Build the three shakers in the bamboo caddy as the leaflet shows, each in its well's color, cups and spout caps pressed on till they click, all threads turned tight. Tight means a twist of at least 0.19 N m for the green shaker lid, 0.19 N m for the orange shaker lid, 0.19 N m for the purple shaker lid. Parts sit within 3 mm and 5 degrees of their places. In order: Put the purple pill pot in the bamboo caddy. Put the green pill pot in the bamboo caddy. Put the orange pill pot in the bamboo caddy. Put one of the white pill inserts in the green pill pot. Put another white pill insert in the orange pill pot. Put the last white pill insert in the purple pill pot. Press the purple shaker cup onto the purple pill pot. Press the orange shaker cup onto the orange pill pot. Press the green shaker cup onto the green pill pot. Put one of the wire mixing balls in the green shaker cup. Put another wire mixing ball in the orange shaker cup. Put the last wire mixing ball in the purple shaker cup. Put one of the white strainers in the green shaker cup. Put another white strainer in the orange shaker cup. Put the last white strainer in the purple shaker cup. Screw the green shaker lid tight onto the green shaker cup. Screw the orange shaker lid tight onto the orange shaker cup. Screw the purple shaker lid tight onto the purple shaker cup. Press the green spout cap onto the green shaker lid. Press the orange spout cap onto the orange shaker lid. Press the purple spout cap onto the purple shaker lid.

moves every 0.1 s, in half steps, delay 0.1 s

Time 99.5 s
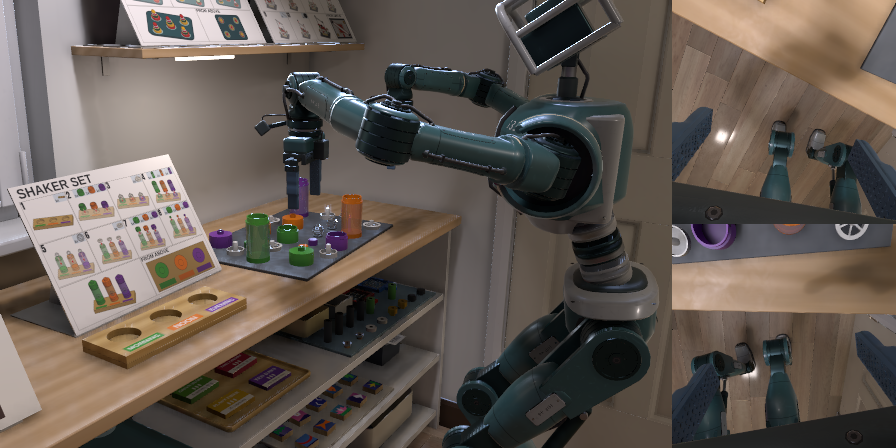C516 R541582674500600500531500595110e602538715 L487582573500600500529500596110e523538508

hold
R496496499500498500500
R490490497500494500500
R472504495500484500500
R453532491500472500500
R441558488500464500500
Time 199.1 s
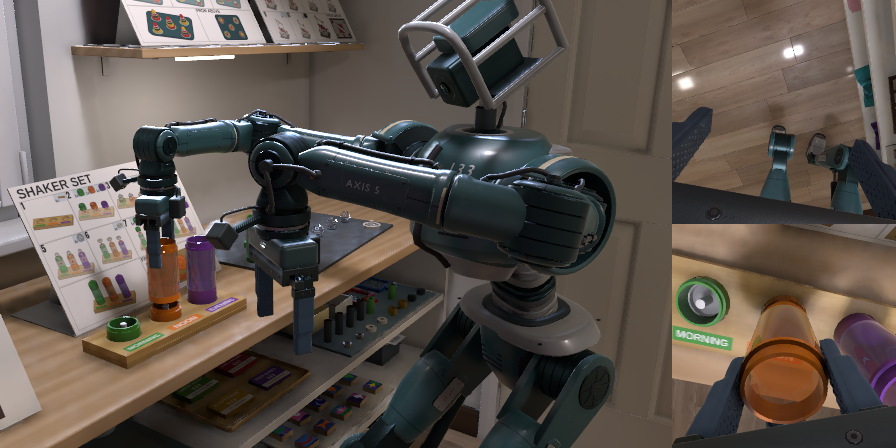C516 R423604545500600500511500599057e461555609 L488592443500600500453500588110e560549423

hold
hold
R501504498
R501508498
R501512498
R500514500
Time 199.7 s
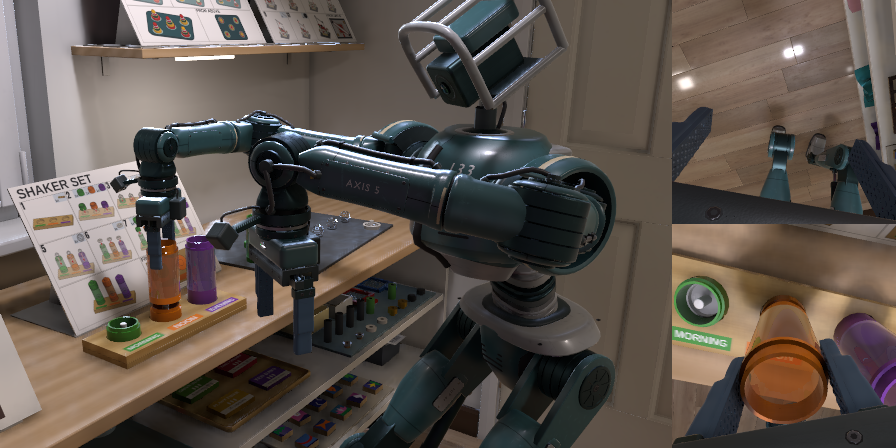C516 R423605545500600500511500599057e461556609 L488592443500600500453500588110e560549423

R500514500
R500512500
R500510500
R500508500
hold
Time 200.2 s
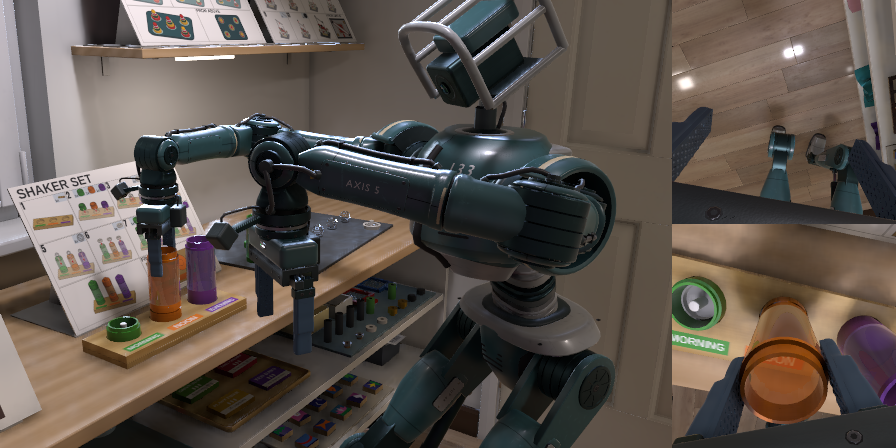C516 R423609545500600500511500599057e461557609 L488592443500600500453500588110e560549423

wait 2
R500508500
R500518500
R499524502
R499530502
R499532502
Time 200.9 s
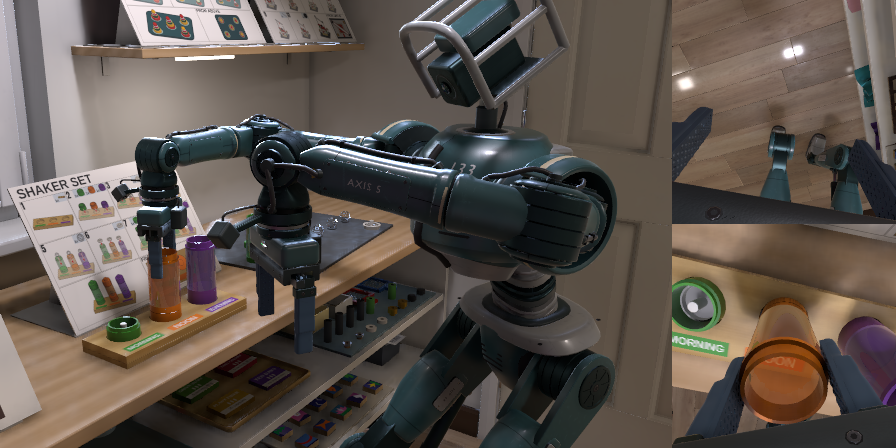C516 R423609545499600500511500599057e461558609 L488591443500600500453500588110e560549423

R500528500
R500516500e500500500
R500504500e502490501
R500494500e502492501
R502486501
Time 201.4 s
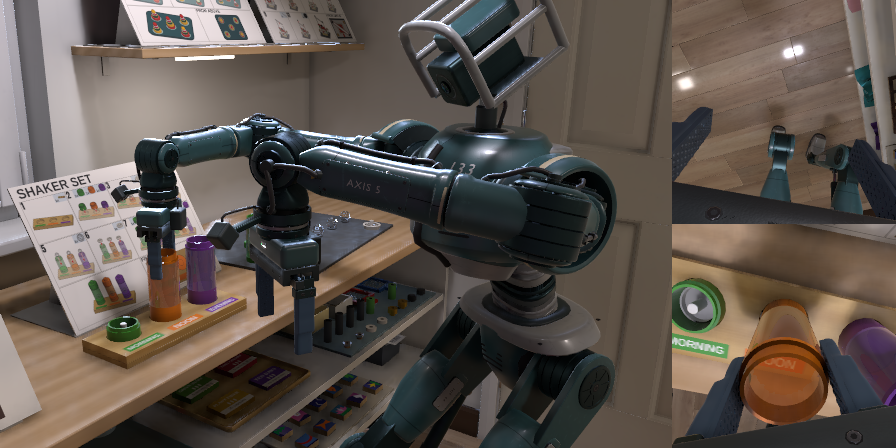C516 R423610545500600500511500599057e461557609 L488592443500600500452500588110e560549423

hold
hold
R500498500
hold
hold
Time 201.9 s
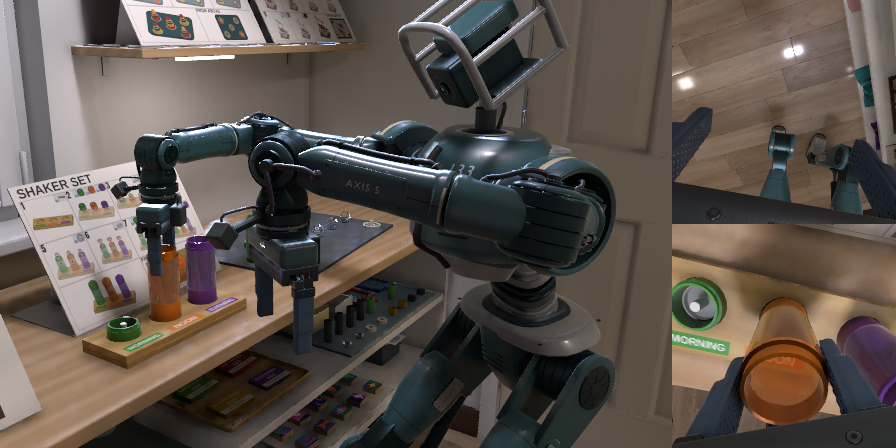C516 R423608545500600500511500599057e461556609 L488591443500600500453500588110e560549423

hold
R500506500
R500510500
R500508500
R500502500500500500513
hold
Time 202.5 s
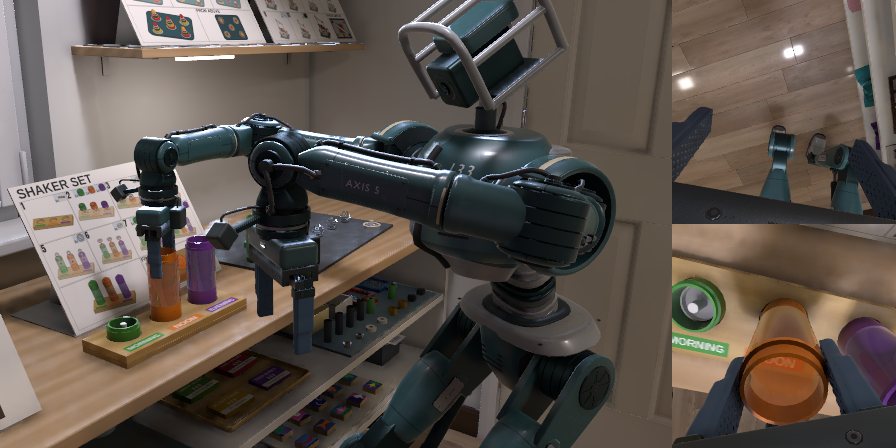C516 R423609545500600500511500599057e461557609 L488592443500600500453500588110e560549423

hold
hold
R500498500
R500480500
R501458502
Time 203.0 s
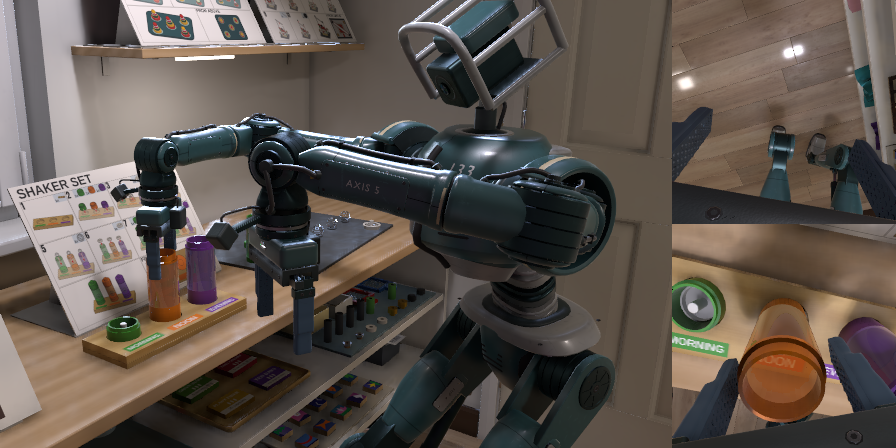C516 R423609545500600500511500599070e461556609 L488592443500600500453500588110e560549423

R504430507
R507416521
R517430552
R529460585e528488580
R536490603499500498500e537502599
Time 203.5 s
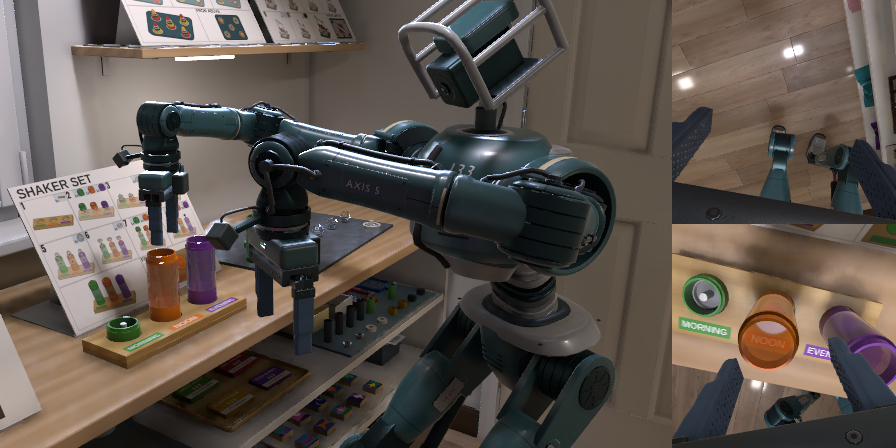C516 R425592553500600500511500599070e465551618 L488592443500600500453500588110e560549423

R537506606499500498503
R537514606
R538518604
R538518604
R537518606
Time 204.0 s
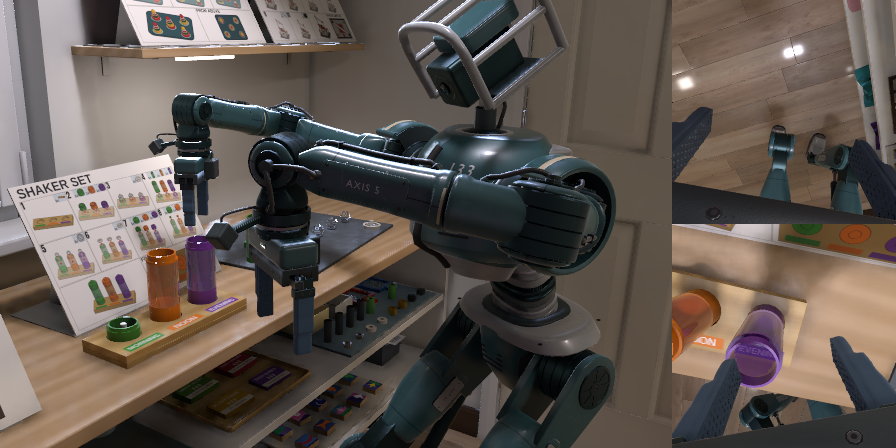C516 R435594581500600499511501599073e478557643 L488592443500600500453500588110e560549423

R537516606
R538516604
R538516604
R537518606
R535518605
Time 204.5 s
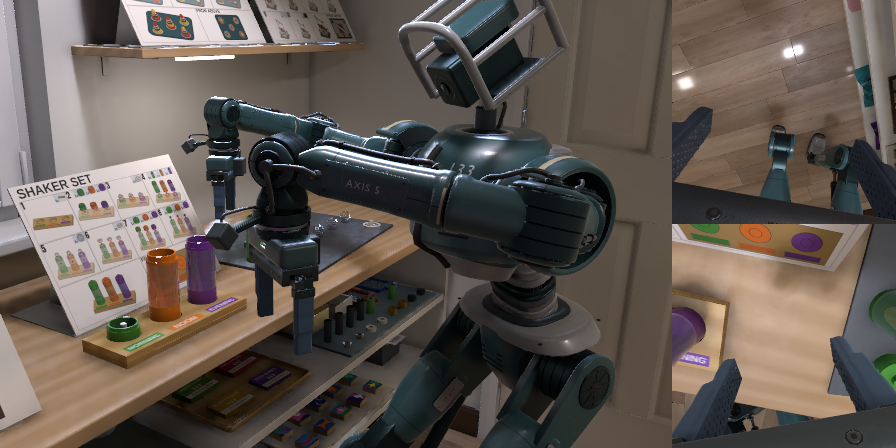C516 R445598609500600499511501599073e498566661 L488592443500600500453500588110e560549423

R536516603
R536516603e581534531
R535518599e578526526
R527516576e560508516
R517514552502502499500e542494512
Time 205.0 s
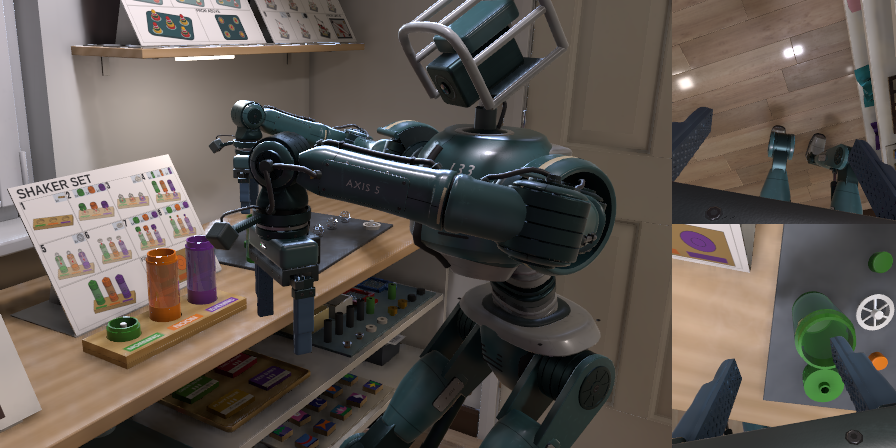C516 R454603636500600499511501599073e518572669 L488592443500600500453500588110e560549423

R508506525
hold
hold
hold
hold
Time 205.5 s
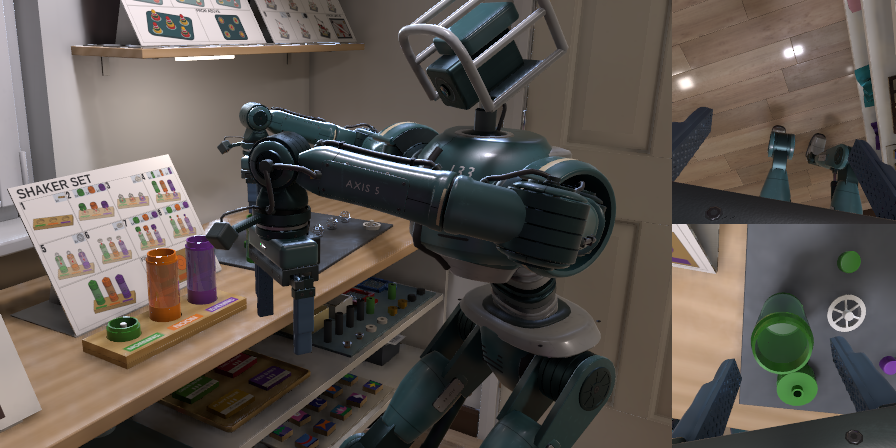C516 R456604640501600500512500599073e520571669 L488592443500600500453500588110e560549423

hold
R498516499
R499534498
R500550500
R500554500
R500548500
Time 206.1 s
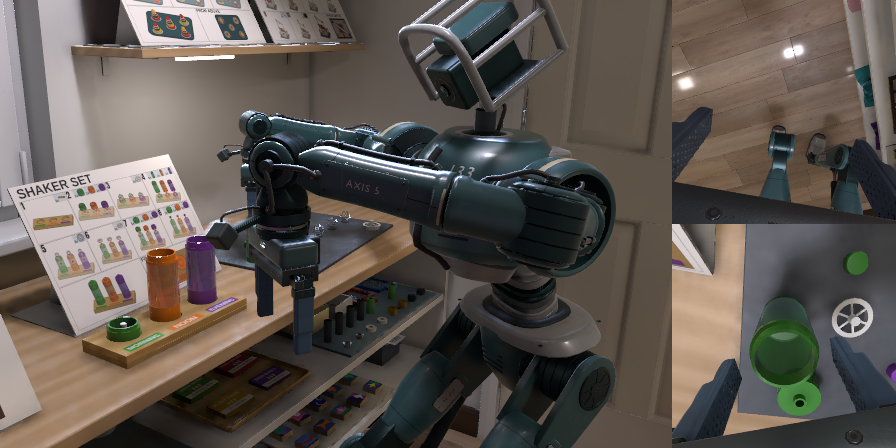C516 R455612640501600500512500599073e522571670 L488592443500600500453500588110e560549423

R502534501499500502460
R500518500499500502460
R500508500500500500460
R500502500500500500460
R500500500500500500490
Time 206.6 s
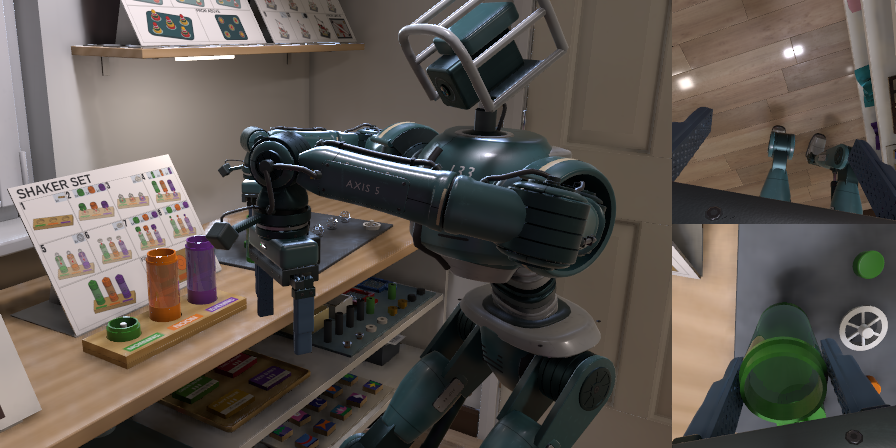C516 R455618640500600500512500599057e523571670 L488592443500600500453500588110e560549423

R500500500500500500490
R500500500500500500490
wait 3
R499482498
R496462493
R486444467
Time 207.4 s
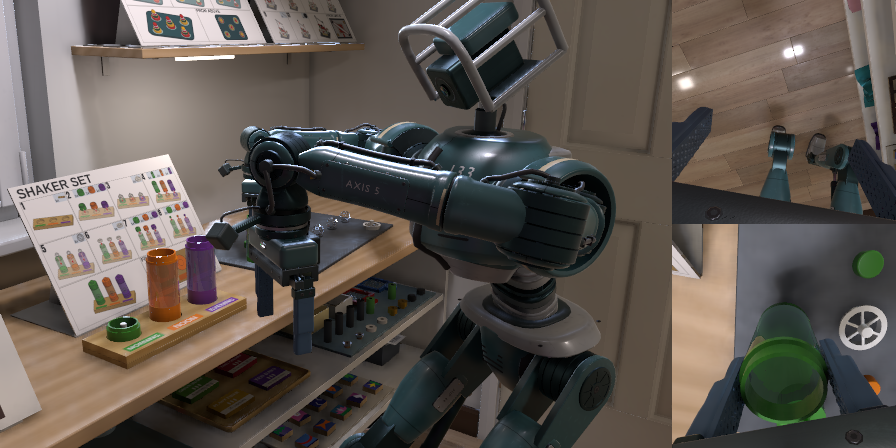C516 R455616640500600500512500599057e522570670 L488592443500600500453500588110e560549423

R476436437
R466436418
R466440414501500498500
R464444413
R464446413
